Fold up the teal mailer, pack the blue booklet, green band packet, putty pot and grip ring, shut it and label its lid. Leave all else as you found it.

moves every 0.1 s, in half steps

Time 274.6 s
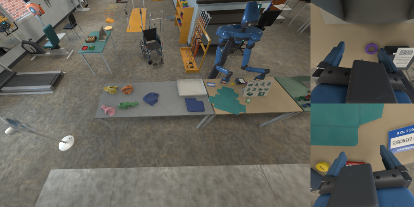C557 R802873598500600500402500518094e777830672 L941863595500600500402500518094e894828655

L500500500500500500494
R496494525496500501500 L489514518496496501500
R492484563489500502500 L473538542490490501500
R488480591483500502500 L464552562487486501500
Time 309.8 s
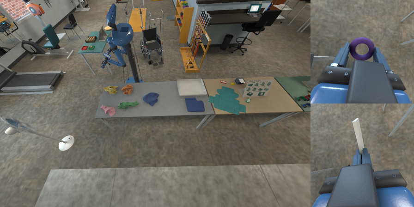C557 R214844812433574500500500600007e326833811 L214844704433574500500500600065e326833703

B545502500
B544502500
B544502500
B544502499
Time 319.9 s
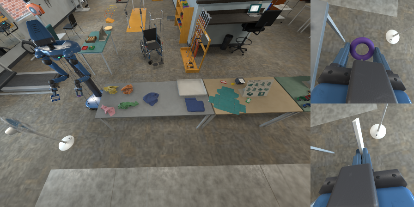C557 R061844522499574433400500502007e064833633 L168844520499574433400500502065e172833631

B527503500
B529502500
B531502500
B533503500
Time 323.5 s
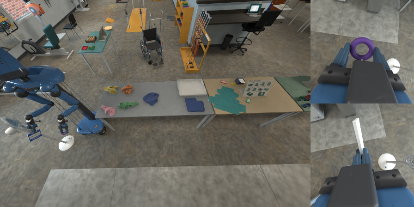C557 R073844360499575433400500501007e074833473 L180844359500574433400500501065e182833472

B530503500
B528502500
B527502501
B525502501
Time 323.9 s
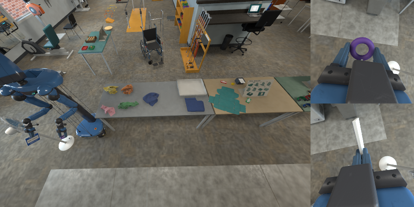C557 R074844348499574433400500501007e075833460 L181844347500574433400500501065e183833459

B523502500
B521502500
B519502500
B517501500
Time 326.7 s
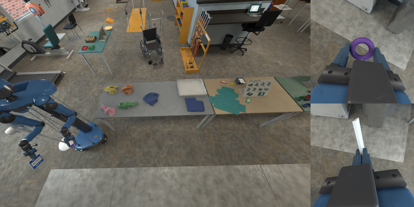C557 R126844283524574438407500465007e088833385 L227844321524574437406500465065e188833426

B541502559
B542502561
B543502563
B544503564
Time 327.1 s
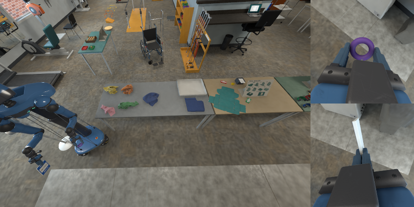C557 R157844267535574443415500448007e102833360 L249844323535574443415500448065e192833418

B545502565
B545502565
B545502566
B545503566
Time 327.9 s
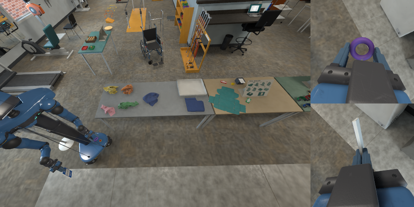C557 R237844253555575463444500417007e145833317 L298844342556574463444500417065e205833406

B543502562
B542502561
B541502559
B539502557
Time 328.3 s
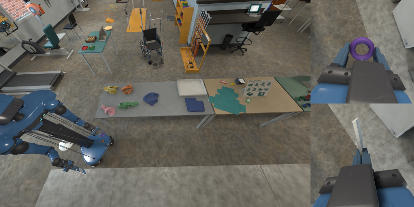C557 R273844258561575474460500408007e170833303 L316844356562574474460500408065e213833402

B538501555
B536501553
B535501550
B532502548
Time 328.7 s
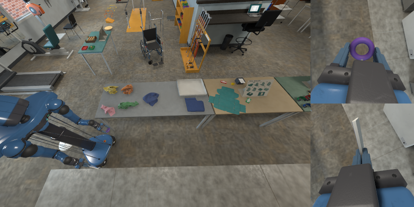C557 R302844268565575484476500403007e194833295 L329844372565574484476500403065e220833400

B530501544
B528501541
B526501538
B523501534
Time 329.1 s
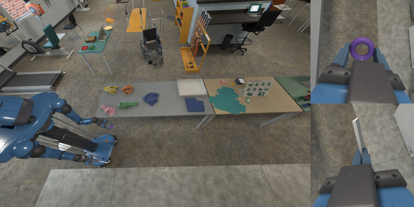C557 R324844279566575492488500401007e213833292 L337844385567574492488500401065e225833400

B521500530
B518500526
B515500522
B512500518
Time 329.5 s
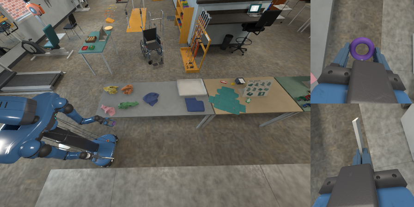C557 R338844287567575498497500400007e225833291 L341844394567574498496500400065e229833399

B510500515
B507500510
B504500506
hold
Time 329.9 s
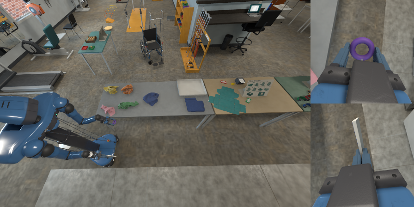C557 R343844291567575500500500400007e230833291 L343844398567574500500500400065e230833399

B502500500
B503499500
B505499500
B506499500
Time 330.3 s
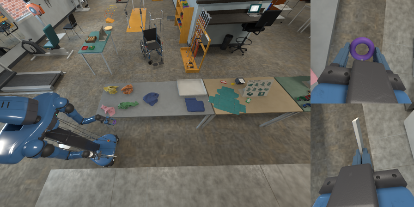C557 R343844291567574500500500400007e232833291 L344844398567574500500500400065e231833399

B509498500
B510498500
B512498500
B514497500
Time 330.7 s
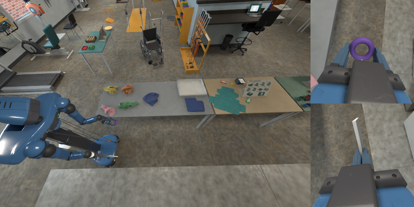C557 R348844290567574500500500400007e236833290 L348844397567574500500500400065e236833398

B516497500
B517497500
B519496500
B521496500
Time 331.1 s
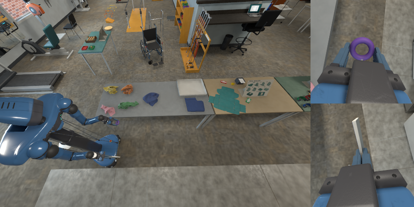C557 R356844288567574500500500400007e244833289 L356844396567574500500500400065e243833397

B522496500
B524495500
B525495500
B527495500
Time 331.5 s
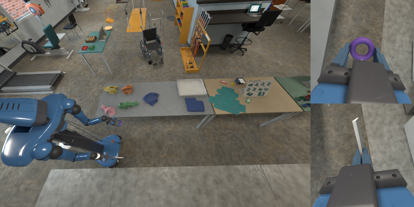C557 R366844286567574500500500400007e254833287 L366844394567574500500500400065e254833395

B528495500
B530494500
B531494500
B532494500
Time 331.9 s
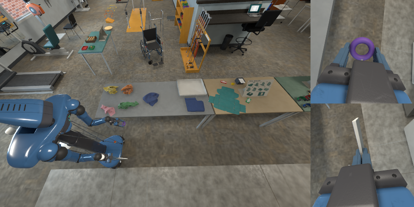C557 R379844284567574500500500400007e267833284 L379844391567574500500500400065e267833392

B534494500
B535493500
B536493500
B537493500
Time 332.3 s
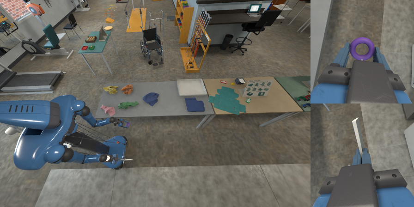C557 R394844281567574500500500400007e282833281 L394844388567574500500500400065e282833389

B539493500
B539492500
B540492500
B541492500
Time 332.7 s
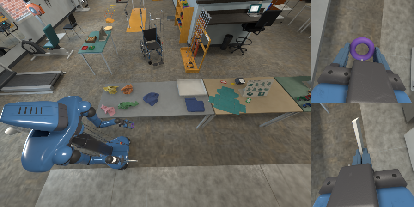C557 R409844278567574500500500400007e300833278 L410844385567574500500500400065e299833386

B542492500
B543492500
B544492500
B544492500
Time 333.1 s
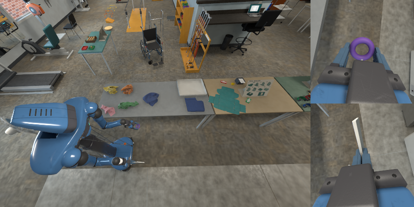C557 R428844274567574500500500400007e318833274 L428844382567574500500500400065e318833382

B544491500
B545491500
B546491500
B546491500
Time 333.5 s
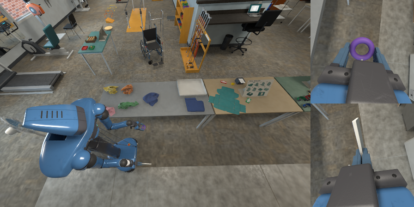C557 R450844270567574500500500400007e338833271 L450844377567574500500500400065e338833379

B546491500
B546492500
B546492500
B546491500
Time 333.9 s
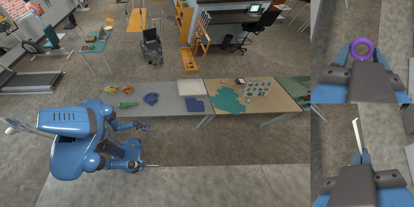C557 R468844267567575500500500400007e359833267 L468844374567574500500500400065e358833375

B547491500
B546491500
B546491500
B546491500
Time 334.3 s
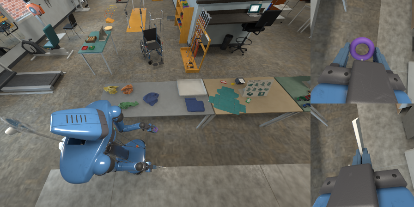C557 R491844262567575500500500400007e379833263 L491844370567574500500500400065e379833371

B546491500
B545491500
B544492500
B544492500
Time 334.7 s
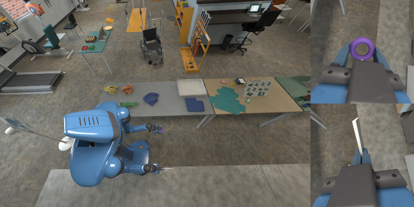C557 R511844258567575500500500400007e399833259 L511844366567574500500500400065e399833367

B544492500
B543492500
B542492500
B541492500
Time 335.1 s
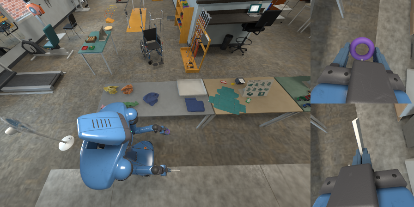C557 R528844255567575500500500400007e418833255 L528844363567574500500500400065e418833363

B540492500
B539492500
B539493500
B538493500
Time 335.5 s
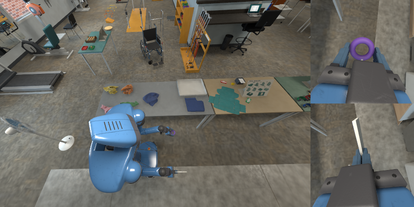C557 R548844251567574500500500400007e435833252 L548844359567574500500500400065e435833360

B537493500
B535493500
B534494500
B532494500
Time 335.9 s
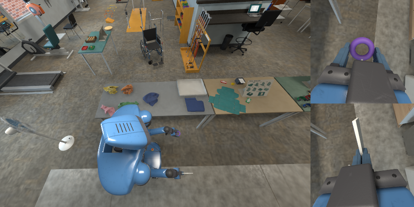C557 R562844249567575500500500400007e451833249 L562844356567574500500500400065e451833357

B531494500
B530494500
B529494500
B527495500
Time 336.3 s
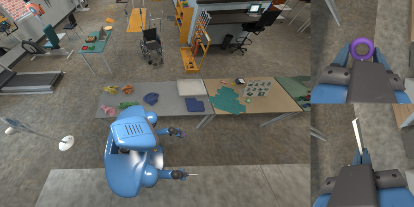C557 R577844246567574500500500400007e464833246 L577844353567574500500500400065e464833354

B525495500
B524496500
B522496500
B521496500
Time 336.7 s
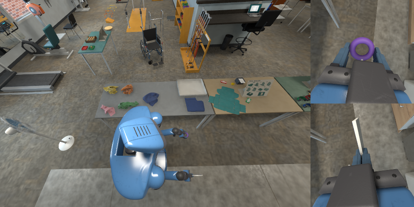C557 R587844244567574500500500400007e475833244 L587844351567574500500500400065e475833352

B519496500
B517497500
B515497500
B514497500
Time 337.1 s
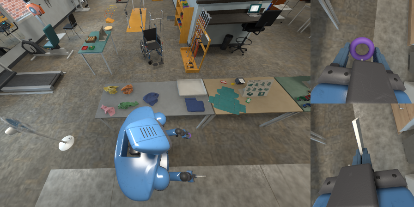C557 R595844242567575500500500400007e483833243 L595844350567574500500500400065e483833351

B513498500
B511498500
B508498500
B506499500
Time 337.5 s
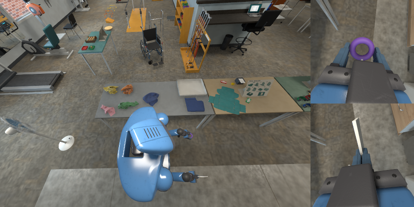C557 R600844241567575500500500400007e488833242 L600844349567574500500500400065e487833350

B505499500
B503499500
hold
B501500500
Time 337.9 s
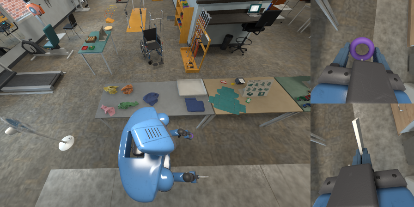C557 R601844241567575500500500400007e489833242 L601844348567574500500500400065e489833350

B503500500
B504500501
B505500501
B507499500
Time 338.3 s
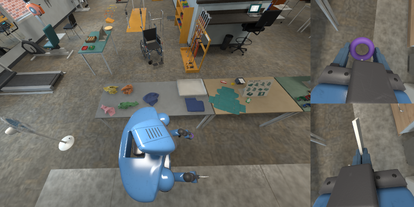C557 R603844241567574500500500400007e491833242 L603844349567574500500500400065e490833350

B509499500
B511499500
B512499500
B513499501
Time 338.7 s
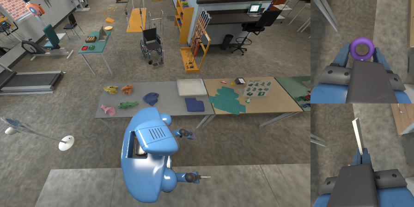C557 R607844241567574500500500400007e495833241 L607844348567574500500500400065e495833349

B515499501
B517498501
B518498501
B520498501
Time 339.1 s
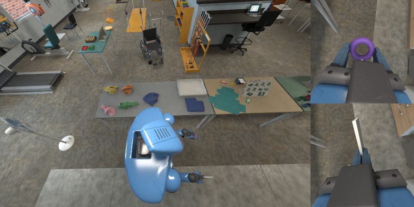C557 R615844241567574500501500400007e502833240 L614844348567574501500500400065e502833348

B522498500
B523498501
B524498501
B525497501
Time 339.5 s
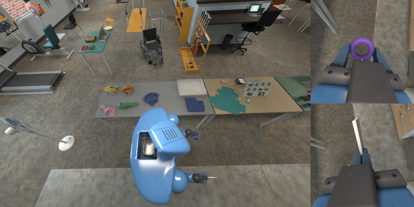C557 R625844240567574500501500400007e513833240 L624844347567574501501500400065e512833348

B527497501
B528498501
B530498501
B531497501
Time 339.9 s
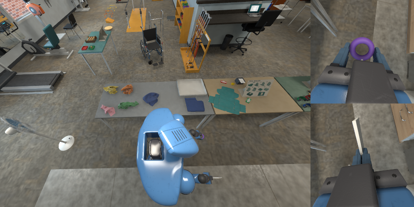C557 R635844239567574501501500400007e525833239 L635844347567574501501501400065e524833347

B532497501
B533497502
B534497502
B535496501
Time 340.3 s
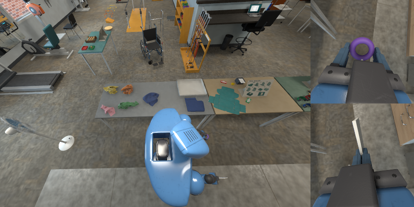C557 R652844239567574501502500400007e540833237 L651844346567574501501500400065e538833345

B537496501
B538496502
B539497502
B539497501
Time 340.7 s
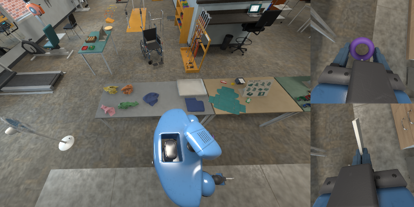C557 R669844238567574501502500400007e557833236 L667844345567574502502500400065e554833344

B540496501
B541496502
B542496502
B543496502
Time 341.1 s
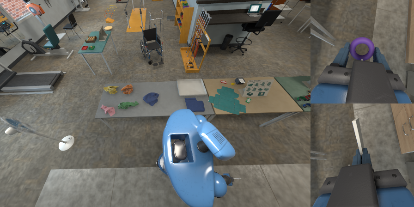C557 R685844237567574502502500400007e575833235 L682844344567574502502500400065e572833343

B544496502
B544496502
B544496501
B545496501
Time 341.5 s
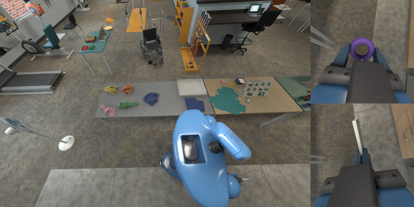C557 R707844236567574502503500400007e595833233 L704844344567574502503500400065e591833341

B545496502
B545496502
B546496502
B547495502
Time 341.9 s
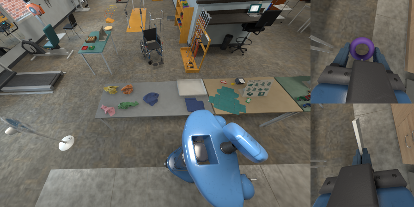C557 R725844236567574502503500400007e615833232 L721844343567574503503500400065e611833340

B546495502
B546496502
B547496502
B547496502
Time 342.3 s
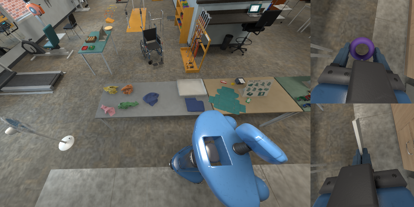C557 R748844235567574503504500400007e636833231 L744844342567574503504500400065e632833339

B546496502
B546496502
B547495502
B546495501
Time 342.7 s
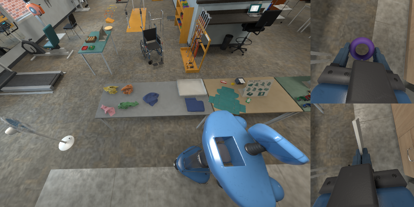C557 R769844235567574503505500400007e657833230 L764844342567574503505500400065e652833338

B546496501
B545496502
B545496502
B545496502
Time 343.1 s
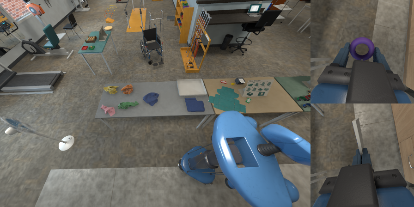C557 R787844234567575503505500400007e677833229 L782844342567574504505500400065e672833337

B545496502
B543496502
B543496502
B542496502
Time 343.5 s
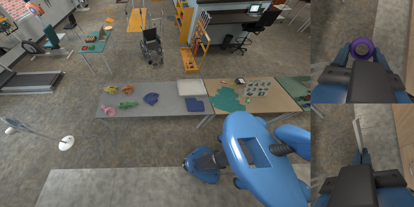C557 R809844234567575504506500400007e697833228 L803844342567574504506500400065e691833336

B541496501
B541496501
B540496502
B539496502
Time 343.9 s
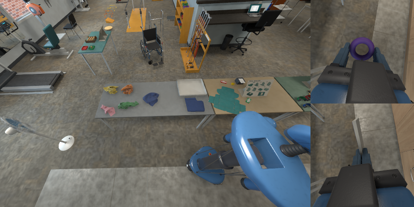C557 R825844234567574504506500400007e715833228 L819844341567574504506500400065e708833335

B538497501
B538497501
B536497502
B535496502
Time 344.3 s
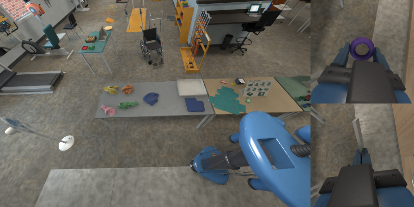C557 R844844234567574505507500400007e732833227 L837844342567574505507500400065e725833335

B534497501
B533497501
B531497501
B530497501
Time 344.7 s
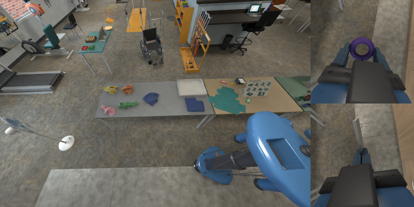C557 R859844234567575505507500400007e747833227 L852844341567574505507500400065e739833335

B529497501
B528497501
B527498501
B525498501
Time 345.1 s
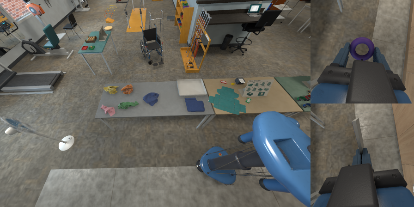C557 R872844234567574505507500400007e760833227 L864844342567574505507500400065e751833334

B523498501
B522498501
B521498501
B519498501
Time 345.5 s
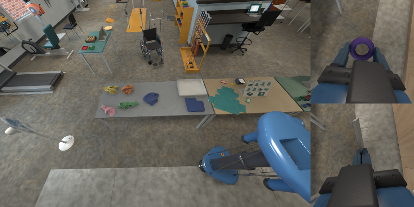C557 R880844235567574505508500400007e770833226 L872844342567574505508500400065e761833334

B518498501
B516499501
B515499501
B513499500
